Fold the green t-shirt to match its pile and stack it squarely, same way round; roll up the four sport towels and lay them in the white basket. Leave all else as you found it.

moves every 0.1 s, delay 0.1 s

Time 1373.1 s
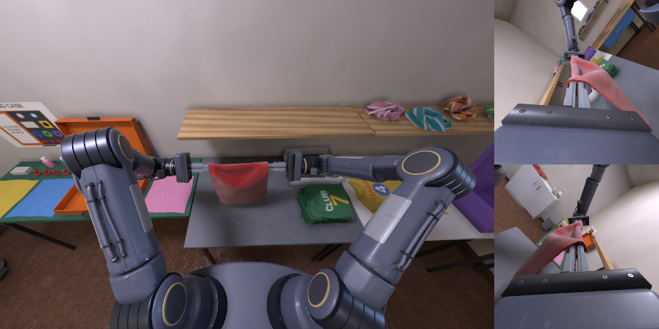C548 R516626357400503499497413550004e594571303 L461626356600503501498587450004e421562311 E500548

hold
hold
hold
hold
hold
hold
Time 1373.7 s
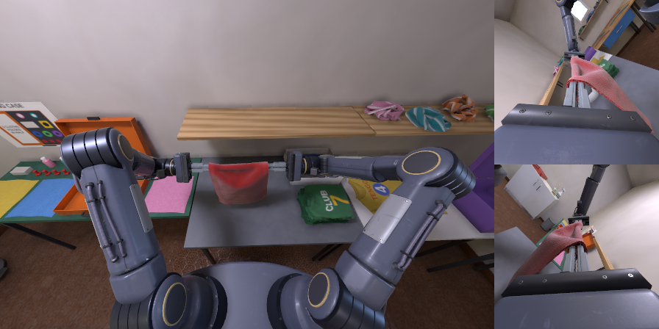C548 R516626357400503499497413550004e594571303 L461626356600503501498587450004e421562311 E500548

hold
hold
R500502502500500499500 L499502502
R500505506 L499506505499499501500
R500509510499500499500 L499509509
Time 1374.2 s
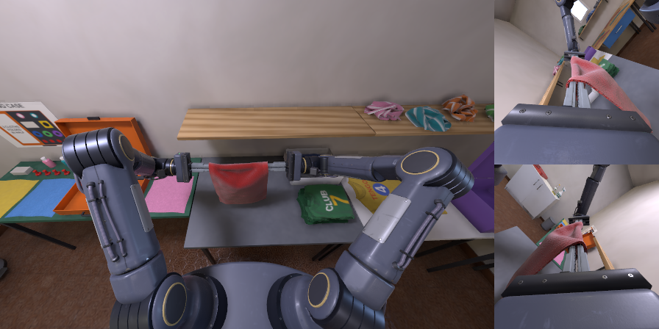C548 R516627358400504499496413549004e594571304 L461627357600504501497587450004e421563312 E500548

R501511512499500498500e500513511 L499511512500500501500
R500512513500500498500 L499512514500500502500
R500511514500500498500 L498512514
R500511514500500498500 L498511514500499501500
R500511514500500498500 L498511514500499502500
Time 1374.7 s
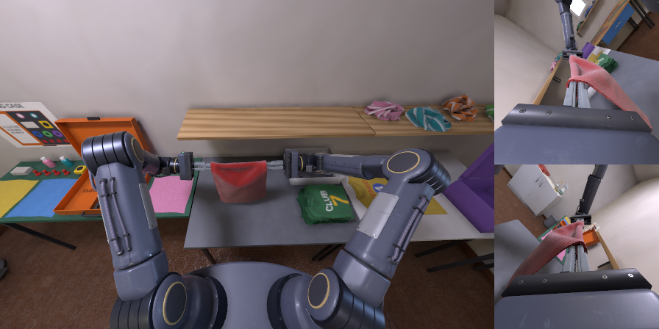C548 R515634366400507498493414550004e592579310 L461634365600506502496586450004e422570318 E500548

R500511515 L499511514
R500510515500500498500 L499510514500500501500
R500510514 L499510514500500502500
R500509514500500498500 L499509514
R501507512 L499507512
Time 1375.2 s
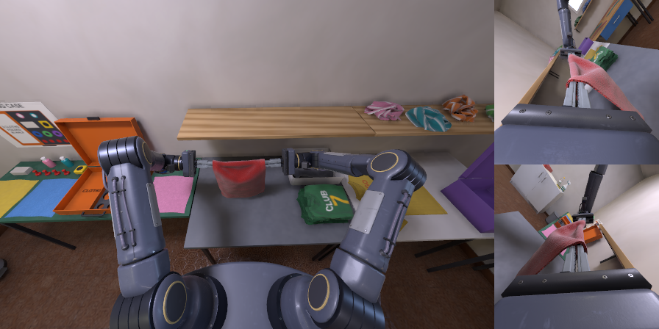C548 R515640375401510498490414550004e589585316 L461640374600509502493586450004e422577322 E500548

R500505508 L498505508500499501500
R500502503 L499503503
L499500500
R501499499
hold
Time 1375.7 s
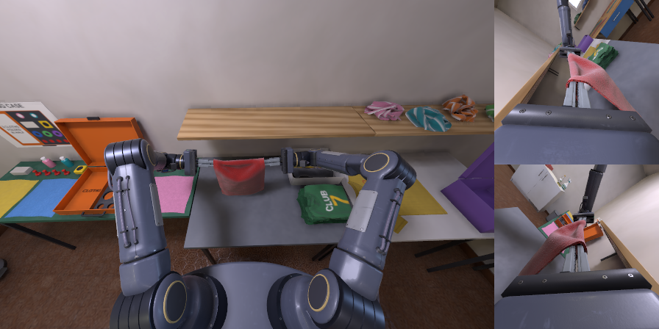C548 R515642377401510498490414550004e588587318 L460642376599510503493586450004e422579324 E500548

hold
hold
hold
hold
hold
